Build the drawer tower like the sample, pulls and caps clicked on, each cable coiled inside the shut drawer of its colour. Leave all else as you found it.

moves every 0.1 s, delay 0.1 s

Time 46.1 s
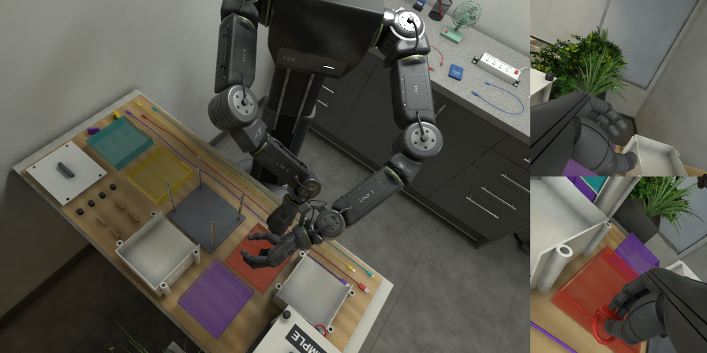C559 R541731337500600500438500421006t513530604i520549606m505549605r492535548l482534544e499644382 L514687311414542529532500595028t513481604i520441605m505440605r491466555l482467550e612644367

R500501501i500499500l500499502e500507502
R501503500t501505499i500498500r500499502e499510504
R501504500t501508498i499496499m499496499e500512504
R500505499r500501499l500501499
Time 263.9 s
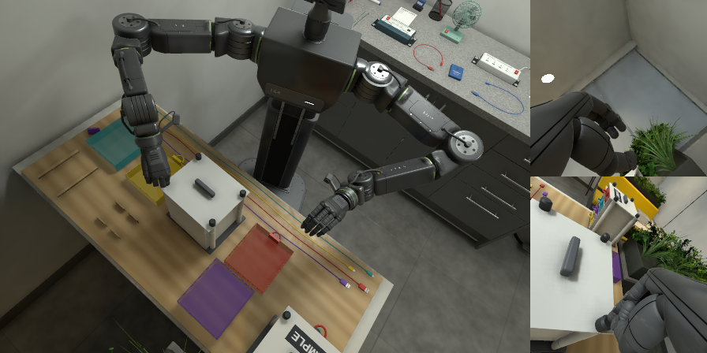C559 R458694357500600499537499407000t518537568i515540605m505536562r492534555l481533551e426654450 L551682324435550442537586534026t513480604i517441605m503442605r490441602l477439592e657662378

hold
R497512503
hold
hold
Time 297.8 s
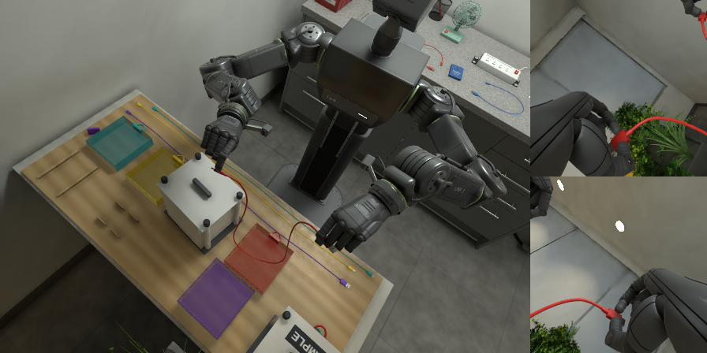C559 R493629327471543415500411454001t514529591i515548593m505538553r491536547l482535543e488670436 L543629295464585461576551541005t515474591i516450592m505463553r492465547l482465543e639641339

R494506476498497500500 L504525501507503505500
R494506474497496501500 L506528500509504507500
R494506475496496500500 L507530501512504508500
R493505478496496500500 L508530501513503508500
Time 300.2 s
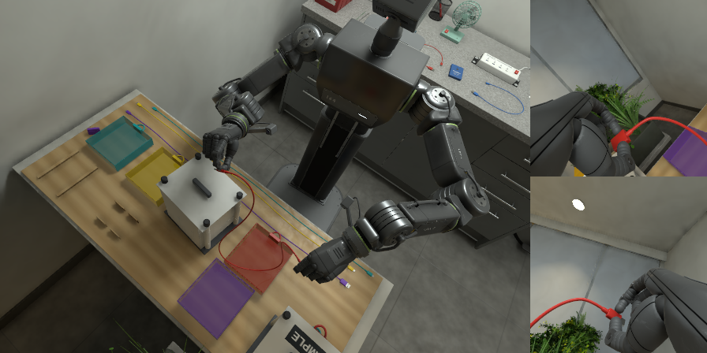C559 R497647339489539409458415468001t514529591i515548593m505538553r491536547l482535543e497698440 L542668294461591486574540554005t515474591i516450592m505463553r492465547l482465543e643658337

R552544534496483496500 L520548512485491514500
R547541531497483497500 L513547510484490513500
R538532524498484497500 L501547507484488511500
R527523516499486498500 L488548504483485510500
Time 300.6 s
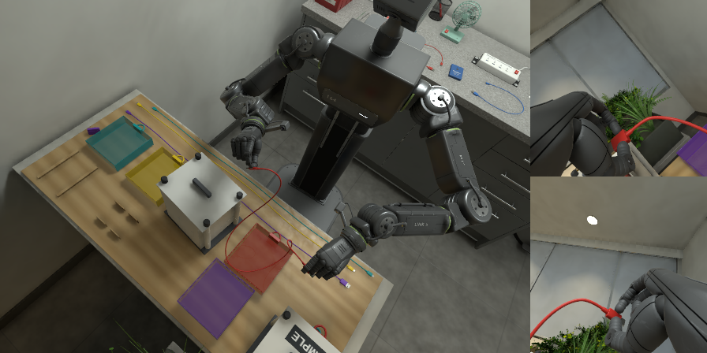C559 R514661350508535407461415465001t514529591i515548593m505538553r491536547l482535543e503711455 L548685297450579465560561553005t515474591i516450592m505463553r492465547l482465543e657673339

R514511505500489499500 L473550502482481509500
R502502496500492500500 L461552500481479508500e442567533
R491492486501493501500 L454551499481478507500e429555537
R485486479502493502500 L452547499482479504500e424538538
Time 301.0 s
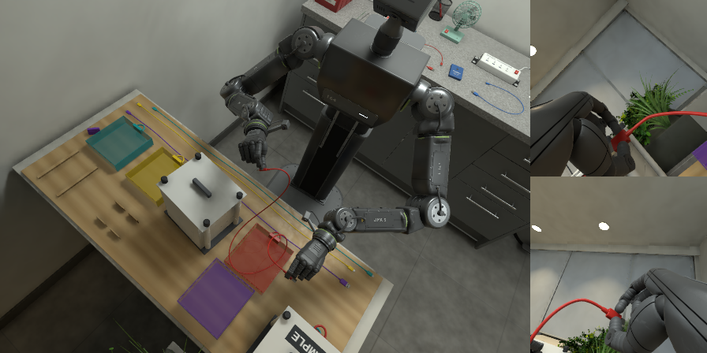C559 R519665352520535408465415460001t514529591i515548593m505538553r491536547l482535543e502712462 L539702296453564439541577549005t515474591i516450592m505463553r492465547l482465543e646697347

R480480473502494503500 L457537498484483501500
R479478472502495503500 L465526496487488499500
R485483480 L479513496492493498500
R493490490501498501500 L491504498
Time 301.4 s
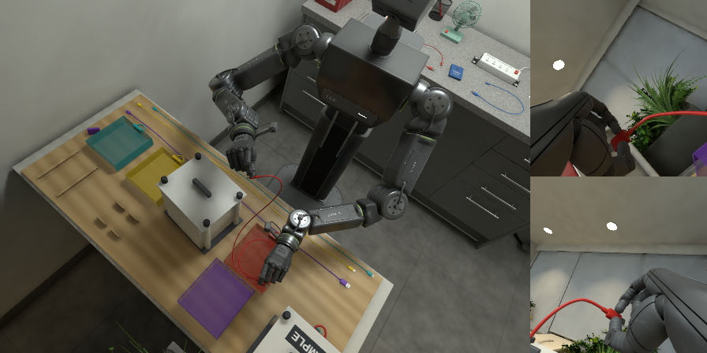C559 R512658341526538411470415456001t514529591i515548593m505538553r491536547l482535543e492697455 L524715294466550420532586540005t515474591i516450592m505463553r492465547l482465543e620706359

hold
hold
hold
Rt505520486
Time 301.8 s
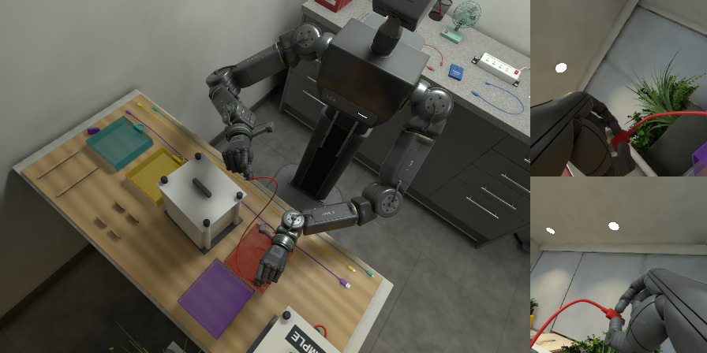C559 R511658341526538411471416455001t514529591i515548593m505538553r491536547l482535543e491696454 L523715294467550420532586540005t515474591i516450592m505463553r492465547l482465543e618706360

hold
L501499500
hold
L502499500
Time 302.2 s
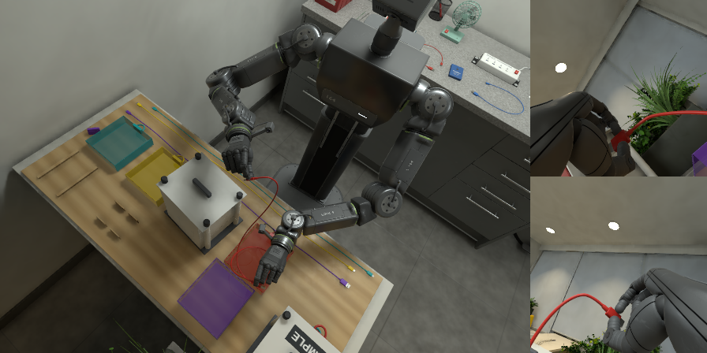C559 R511658341526538411471416455001t516528591i515547592m505538553r491536547l482535543e491696454 L523715294467550420532586540005t515474591i516450592m505463553r492465547l482465543e618706360

hold
hold
R492492488501498502500 L500488493500501498500
R483483476502496503500 L500475485500502496500
R477478468503496504500 L502458478501503494500
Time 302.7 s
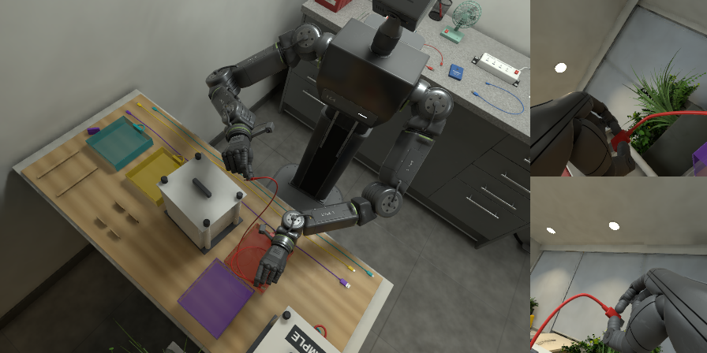C559 R511657340527538412472416455001t516528591i515547592m505538553r491536547l482535543e490694454 L523714293467550420532586540005t515474591i516450592m505463553r492465547l482465543e618705359

R477477469503496503500 L505447475502504492500e506471476
R480479474503497503500 L508441476503504492500e508467474
R483482480 L509444480504503491500e507464475
R489488489502499502500 L507461487504501491500
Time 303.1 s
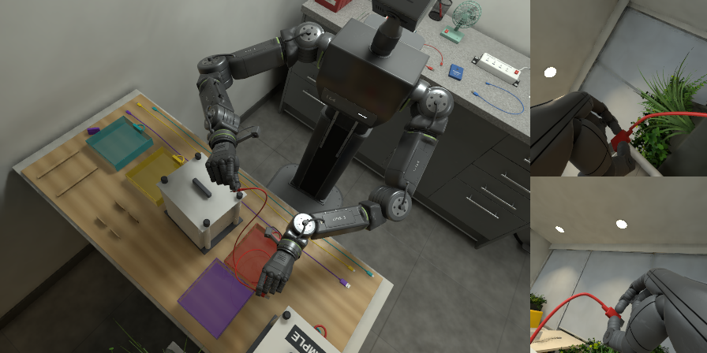C559 R503650328530543415478416450001t516528591i515547592m505538553r491536547l482535543e485675447 L524698284469554422541582540005t515474591i516450592m505463553r492465547l482465543e620696352

L502482495505499490500
R500500506502501501500 L497510502505496490500
R504505513 L492532507506493489500
R507510521501502500500 L490552511508491488500
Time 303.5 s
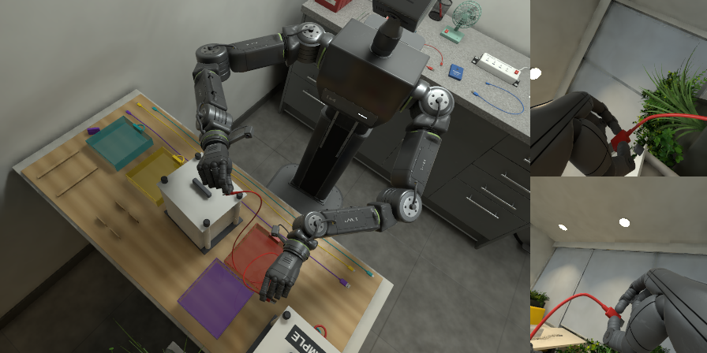C559 R500648326530545416479417449001t516528591i515547592m505538553r491536547l482535543e483667446 L525690281476562426550574545005t515474591i516450592m505463553r492465547l482465543e620689348

R509513526501503500500 L488562514509489487500
R511515530501503500500 L490565515510490488500
R511516532501504500500e502527524 L493563515511491490500
R512516533501504500500 L503559520513494493500
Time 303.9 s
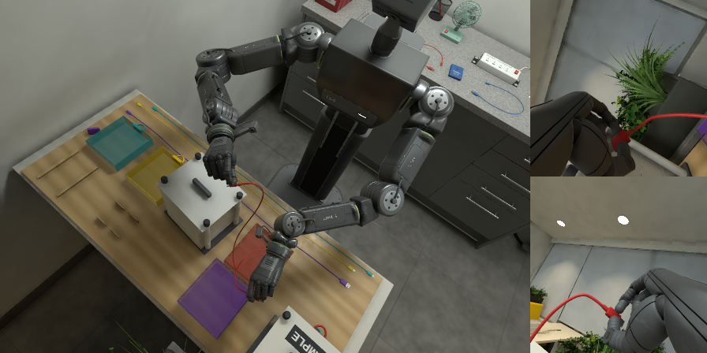C559 R502652334527546416478418448001t516528591i515547592m505538553r491536547l482535543e483676452 L521711285494572431554560558005t515474591i516450592m505463553r492465547l482465543e609692355

R513516532500505500500 L513555528514496495500e501517511
R513515529500505501500 L524552538516499497500e524527504
R512513525500505501500 L531548545516501499500e537532502
R509510519501504500500t502521486 L531540542515503500500
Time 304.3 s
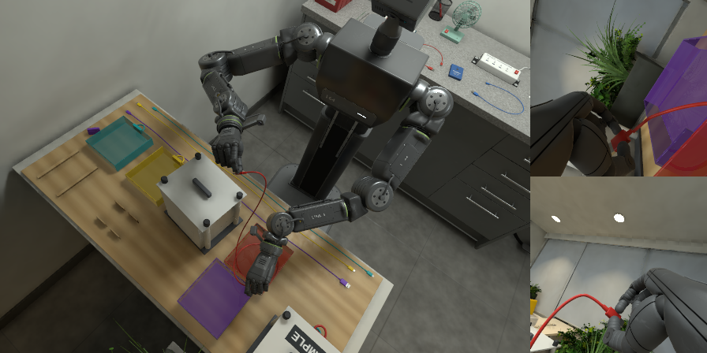C559 R505658345522547414475418449001t516528591i515547592m505538553r491536547l482535543e485686461 L524732295504582443554546570005t515474591i516450592m505463553r492465547l482465543e608698359

R506507513501504500500 L526529534511503500500
R504504508 L516517521507502500500
R502501503 L508507510
hold
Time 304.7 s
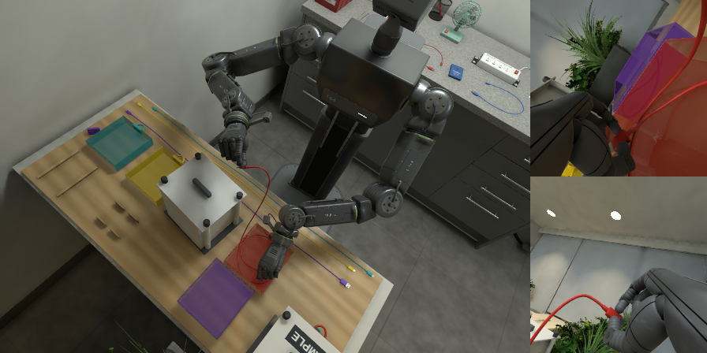C559 R507661350517548414473418449001t515529591i515547592m505538553r491536547l482535543e486690466 L533744308502590456556536574005t515474591i516450592m505463553r492465547l482465543e620707360

hold
hold
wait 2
R502499501
R502499502
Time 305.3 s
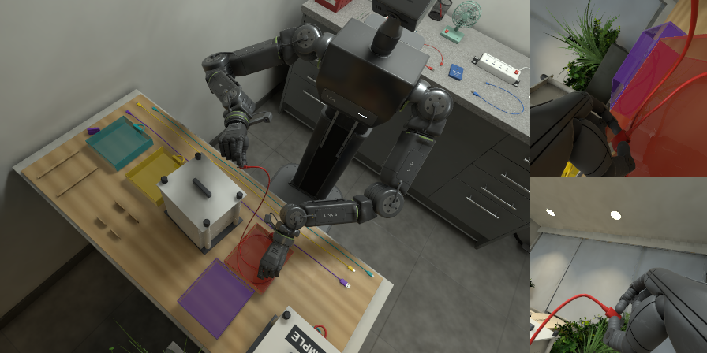C559 R507661351517548414473418449001t515529591i515547592m505538553r491536547l482535543e486690466 L533744308502590457557535575005t515474591i516450592m505463553r492465547l482465543e621708360

hold
R502500501
hold
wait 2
R503496496498502501500 Lt501489494i502511493
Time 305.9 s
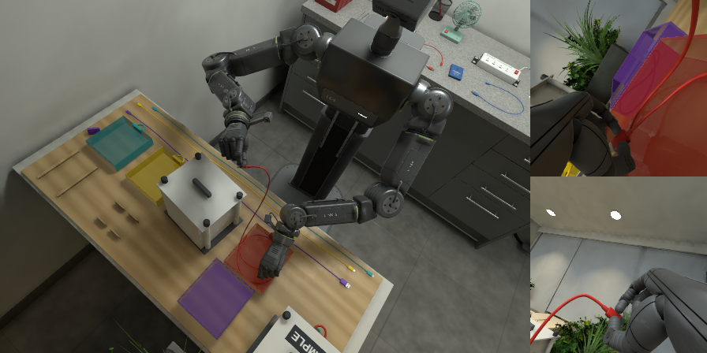C559 R507661351517548414473418449001t515529591i515547592m505538553r491536547l482535543e486690466 L533744308502590457557535575005t516474591i516450592m505463553r492465547l482465543e621707360

R503491489497504502500 Lt501500500i500501500
R504486479495506504500 Lt500501500i499499500
R505481470493507506500 Lt500502500i499498500
R507477463492508508500 L502498500t500502500i500498500
